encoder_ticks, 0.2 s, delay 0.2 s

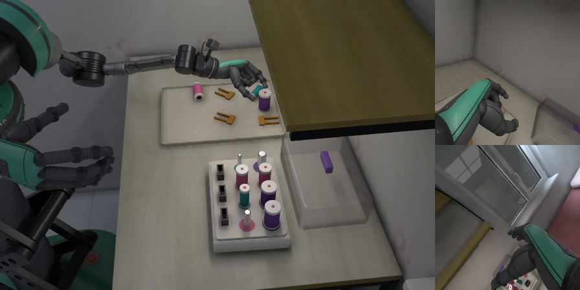R joints 53 41 1 139 52 -86 115, 466 -158 506, 51 84 -16, 84 -53 -10, 96, tips 15 -12 123, 21 106 124, 4 106 125, -13 107 122, -28 104 102. L joints 14 39 6 105 10 -55 99, 610 435 148, 76 -28 -58, -34 -94 0, 33, tips 15 -14 124, 15 -80 126, 6 -44 74, -10 -40 66, -21 -39 59. Torso joints 222. Base. Camera 790 -550 946, -21 67 -71, 96 27 -3
2650,2517,2062,3629,2641,1070,3351,96,15,-12,123,21,106,124,4,106,125,-13,107,122,-28,104,102,2202,2487,2113,3248,2157,1417,3180,33,15,-14,124,15,-80,126,6,-44,74,-10,-40,66,-21,-39,59,222,0,0,2048

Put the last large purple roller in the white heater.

2649,2517,2062,3629,2641,1070,3351,96,15,-12,123,21,106,124,4,106,125,-13,107,122,-28,104,102,2172,2543,2167,3114,2270,1555,3102,33,15,-13,124,15,-80,125,6,-44,74,-10,-40,66,-21,-39,59,223,0,0,2048
